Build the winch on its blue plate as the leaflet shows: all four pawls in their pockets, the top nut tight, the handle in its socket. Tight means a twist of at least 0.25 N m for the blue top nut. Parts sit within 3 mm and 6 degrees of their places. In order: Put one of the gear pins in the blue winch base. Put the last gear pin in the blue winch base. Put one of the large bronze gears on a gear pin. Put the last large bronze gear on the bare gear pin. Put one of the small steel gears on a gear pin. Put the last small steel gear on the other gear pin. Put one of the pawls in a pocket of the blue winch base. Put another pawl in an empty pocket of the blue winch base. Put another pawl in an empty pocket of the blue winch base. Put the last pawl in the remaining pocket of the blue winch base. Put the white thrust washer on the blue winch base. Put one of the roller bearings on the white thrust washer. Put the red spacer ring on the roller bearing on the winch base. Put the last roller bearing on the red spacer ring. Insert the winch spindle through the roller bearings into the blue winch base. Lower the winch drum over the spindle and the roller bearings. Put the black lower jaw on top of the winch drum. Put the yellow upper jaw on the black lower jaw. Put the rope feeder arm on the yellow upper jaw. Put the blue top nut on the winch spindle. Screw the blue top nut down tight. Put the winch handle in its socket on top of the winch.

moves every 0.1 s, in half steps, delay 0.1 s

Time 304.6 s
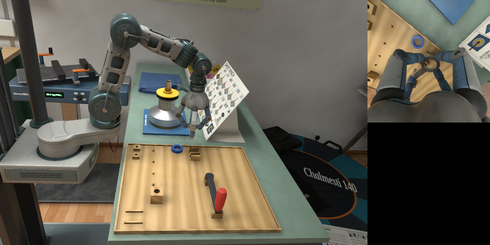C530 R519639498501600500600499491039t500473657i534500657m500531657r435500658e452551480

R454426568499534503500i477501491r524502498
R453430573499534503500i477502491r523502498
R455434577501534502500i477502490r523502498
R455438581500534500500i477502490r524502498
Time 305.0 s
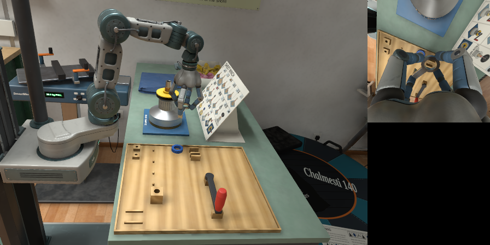C530 R510626511500600500595500470039t500473657i534500657m500531657r435500658e445551484

R454440584500534500500i477502491r524502498
R456446589500534500500i477502491r524502498
R457452591501534502500i477502491r524502498
R456460594501534502500i477502491m500480492r524502498
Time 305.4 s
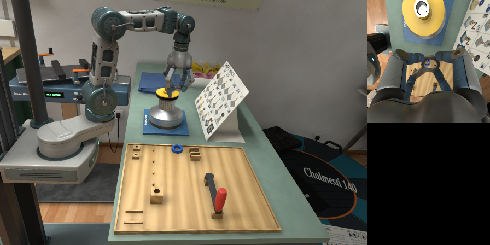C530 R500613531500600500583500445039t500473657i534500657m500531657r435500658e439551492

R457470591500536500500i477502491r524502498
R463490584500534500500i477502491r523503498
R471510572500530500500i477502491r523503498
R483526547500522500500i477503491r523503498
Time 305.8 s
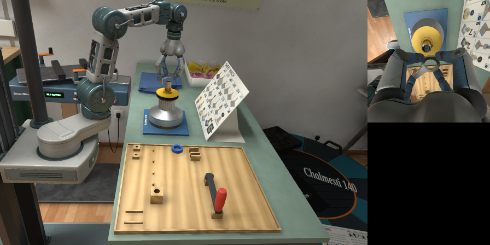C530 R492610549500600500567500426039t500473657i534500657m500531657r435500658e438552502

R491530524502514499500i477503491r524503498
R497520508i477503490r524503498
Ri477503491r523503498
Ri477503491r523503498
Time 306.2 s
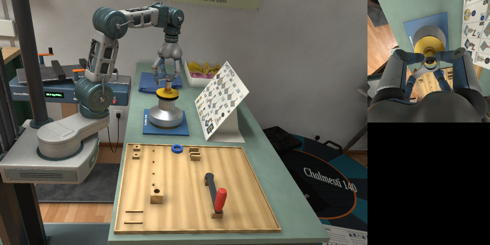C530 R491615552500600500563500422039t500473657i534500657m500531657r435500658e438552503

Ri477503490r523503498
Ri477503490r523503498
R499506498500498500500i477503490r523504498
R497518499500494500500i477503490r523504498
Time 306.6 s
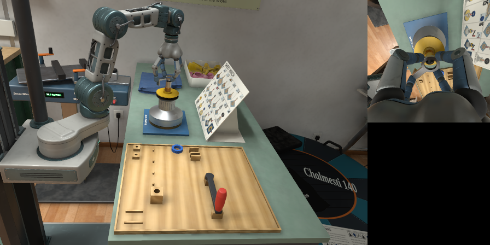C530 R491615552500600500563500422039t500473657i534500657m500531657r435500658e437552503

R496528500498492501500i477503490r523504498
R498532501i477504490r523504498
R500532500i477504490r523504498
R500530500i477504490r523504498
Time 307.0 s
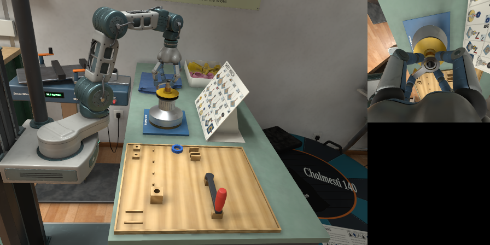C530 R491622552500600500566500425039t500473657i534500657m500531657r435500658e438553503

R499528498i477504490r523504498
R499526498t500512495i477504490r523504498
R500524500i477504490r523504498
R500524500i477504490r523504498
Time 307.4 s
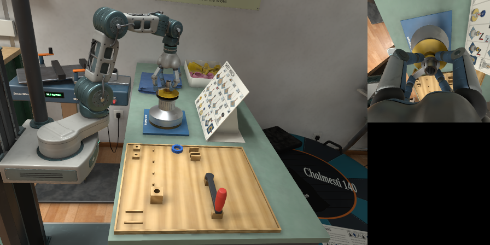C530 R491627552500600500566500425039t500473657i534500657m500531657r435500658e438553504

R500518500i477504490r523504498
R499508498i477504490r523504498
Ri477504490r523504498
Ri477504490r523504498
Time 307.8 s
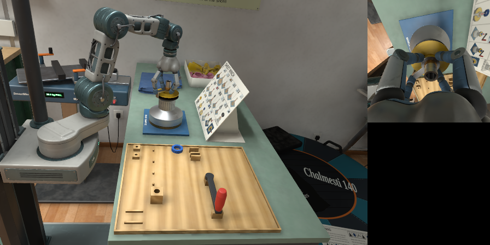C530 R491630552500600500566500425039t500473657i534500657m500531657r435500658e438553504

Ri477504490r523504498
R500500500t500509496i482503493m500485494r518503499
Rt500503499i494501498m500495498r506501500
Rt500499500i501500500m500501500r499500500
Rt500497500i503500500m500503500r497500500
Rt500495500i505500500m500505500r495500500
Rt500476500i519500500m500523500r483500500
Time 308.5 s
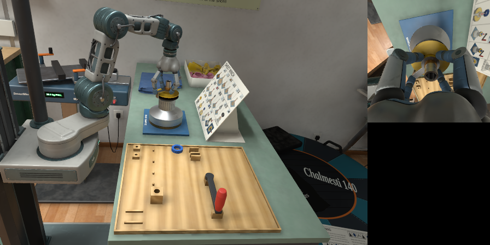C530 R491630552500600500566500425045t500469657i537500657m500534657r432500658e438553504

Rt500467501i530500500m500532500r478500501
Rt500466501i531500500m500534500r483500501
Rt500478499r487500499
Rt500489499
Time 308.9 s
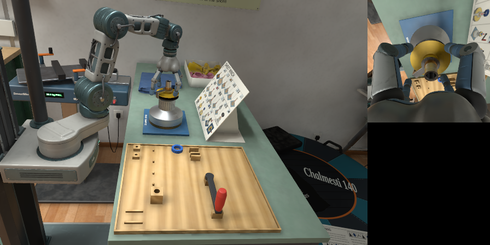C530 R491630552500600500566500425115t500433658i568500658m500567658r411500658e438553504

Rm500504500r499500499
Rr504500500
Rr508500500
Rr509500500
Rr510500500
